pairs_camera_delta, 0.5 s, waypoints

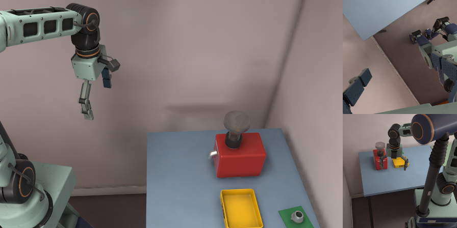R -224 -37 995, 0 72 70, -22 68 -70, 138. Base. Camera 1049, 0 -72 -70

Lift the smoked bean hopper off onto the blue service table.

position x=+1 y=+0 z=+0 | base forward=+49 left=+46 turn_left=+0.0
